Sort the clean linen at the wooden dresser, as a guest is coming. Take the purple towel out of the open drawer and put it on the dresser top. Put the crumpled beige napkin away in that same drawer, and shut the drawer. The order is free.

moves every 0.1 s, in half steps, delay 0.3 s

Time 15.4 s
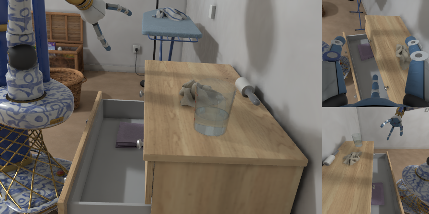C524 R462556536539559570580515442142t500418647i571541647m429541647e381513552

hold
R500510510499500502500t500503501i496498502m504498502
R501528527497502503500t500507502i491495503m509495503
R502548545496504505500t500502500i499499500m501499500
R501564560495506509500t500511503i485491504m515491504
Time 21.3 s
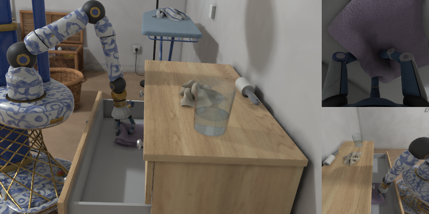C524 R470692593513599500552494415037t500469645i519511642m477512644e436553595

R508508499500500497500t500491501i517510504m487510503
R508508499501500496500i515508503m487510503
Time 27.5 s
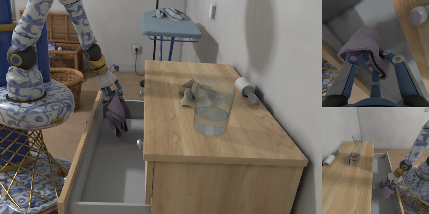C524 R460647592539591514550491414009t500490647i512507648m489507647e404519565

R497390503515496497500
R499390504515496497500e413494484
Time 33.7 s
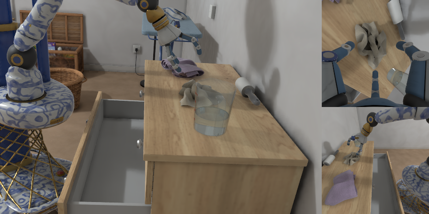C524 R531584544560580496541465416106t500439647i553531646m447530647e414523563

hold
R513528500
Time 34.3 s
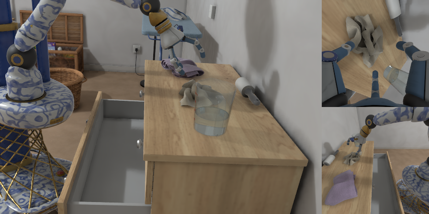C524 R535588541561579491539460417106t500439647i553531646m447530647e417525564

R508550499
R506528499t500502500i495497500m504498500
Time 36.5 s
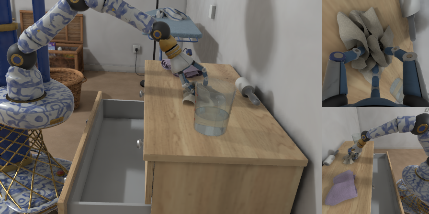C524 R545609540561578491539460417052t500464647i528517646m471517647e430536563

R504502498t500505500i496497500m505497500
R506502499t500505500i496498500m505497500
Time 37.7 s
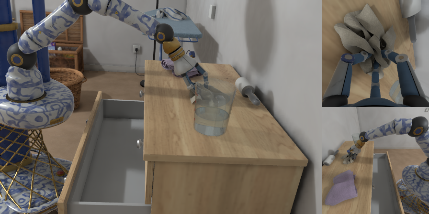C524 R548610540561579491539460417017t500482647i515509647m486508647e433539563

R478448498t500506499i495497500m506496499
R469424500t500507499i495497500m506496499
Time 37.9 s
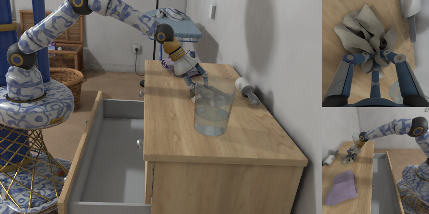C524 R548610540561579491539460417012t500485647i513507647m489507647e433539562

R463412501498500499500t500507499i494497499m507496498
R460406501t500502499i493496499m508495498
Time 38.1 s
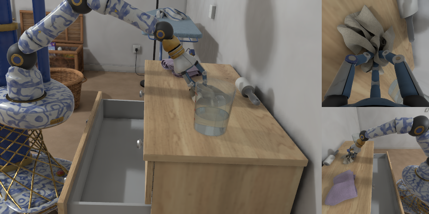C524 R547607540561578491539460417008t500488648i511506647m490506648e432538563

R462404500500500497500t500509495i489493494m512493493
R462404500t500523486i474484480m527484479
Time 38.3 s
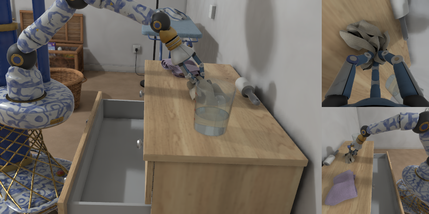C524 R543598540562578491539460417005t500489648i510506648m491505649e428534563

R462408500t500534477i463478463m538478462
R467420499498500499500t500537473i460476457m541476456
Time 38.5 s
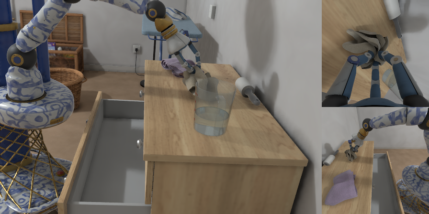C524 R539587540562578490538459417005t500489649i509506649m492505649e422529564

R474436500i460476458
R484466500
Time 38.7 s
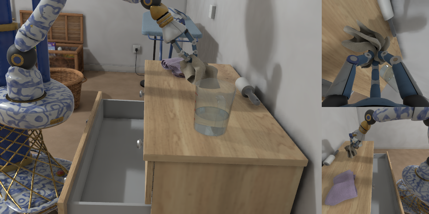C524 R535577540563577491538459417003t500489648i508506648m493504649e417525564

R494488501
hold
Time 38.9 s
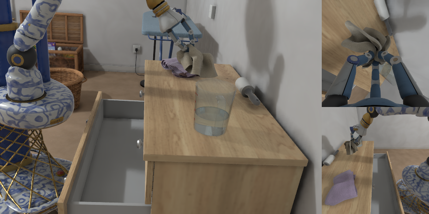C524 R531569540564576490538458417003t500490648i508506648m493504648e413523564

hold
hold
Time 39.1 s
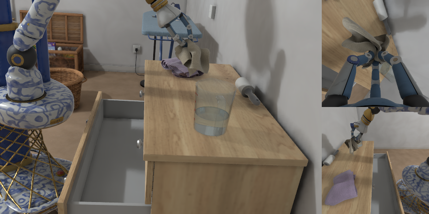C524 R530566540564576490538458417003t500490648i508506648m493505648e411522564

hold
hold
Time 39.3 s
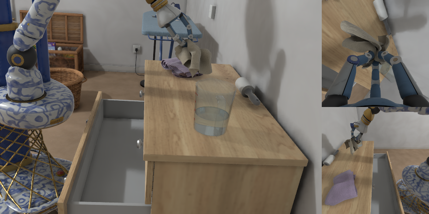C524 R530566540564577490538458417003t500490648i508506648m493505648e411522564

hold
hold
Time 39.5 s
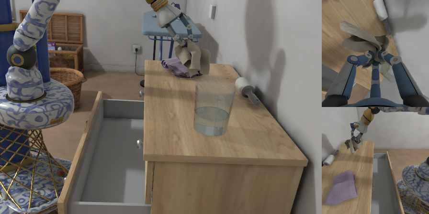C524 R530566540564577490538458417003t500490648i508506648m493505648e411522564

hold
hold
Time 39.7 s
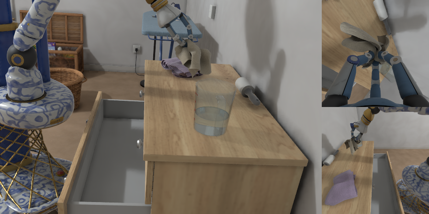C524 R530566540564577490538458417003t500490648i508506648m493505648e411522564

hold
hold
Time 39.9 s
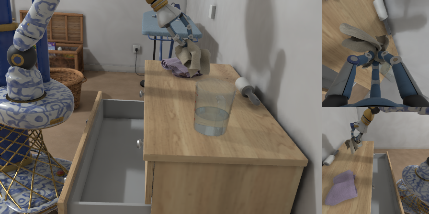C524 R530566540564577490538458417003t500490648i508506648m493505648e411522564

hold
hold
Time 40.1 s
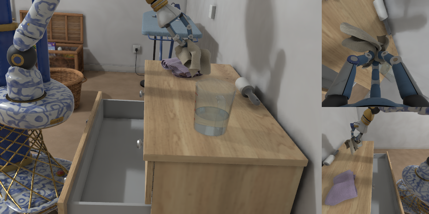C524 R530566540564577490538458417003t500490648i508506648m493505648e411522564

hold
hold
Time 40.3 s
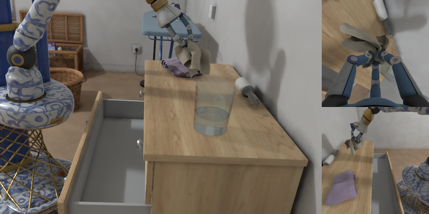C524 R530566540564577490538458417003t500490648i508506648m493505648e411522564

hold
hold
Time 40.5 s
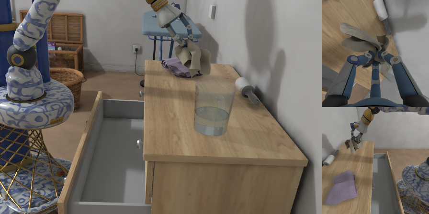C524 R530566540564577490538458417003t500490648i508506648m493505648e411522564

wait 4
R469500490504500501500
R435502481509498502500
R409500473514494501500
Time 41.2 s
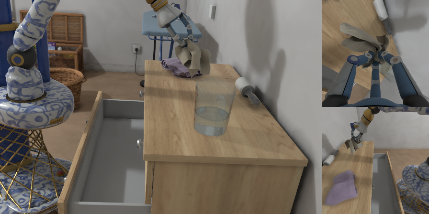C524 R530566540564577490538458417003t500490648i508506648m493505648e411522564

R399502470517494504500
R394502469516494505500
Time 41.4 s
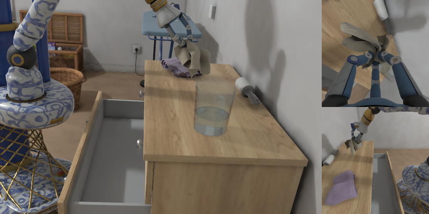C524 R528567539563577491538459417003t500490648i508506648m493505648e409521564

R393504467516494505500
R391508466517494504500
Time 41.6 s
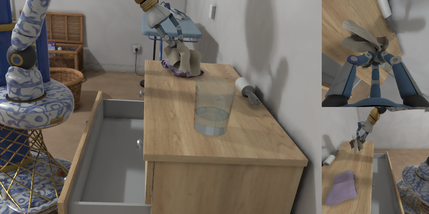C524 R518567536563577496539463416002t500490648i508506648m493505648e400517562

R394512469516494505500
R400526471516494505500
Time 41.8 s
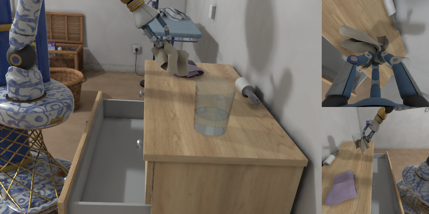C524 R507567533562578502541469414002t500490648i508506648m493505648e391514560

R406544470516494505500
R420566472513494506500
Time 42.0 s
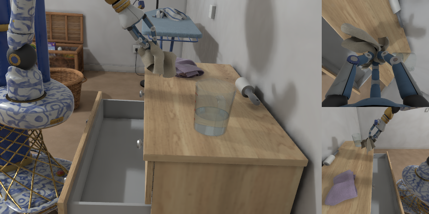C524 R495568529562578508543475414002t500490648i508506648m493505648e383513560

R438586475508496506500m540476457
R461600481503498505500
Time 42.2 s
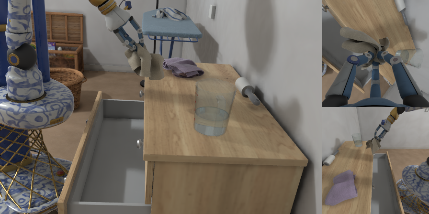C524 R484570527560579514545480413002t500490648i508506648m493505648e377512560

R479604488502498504500
R492608491
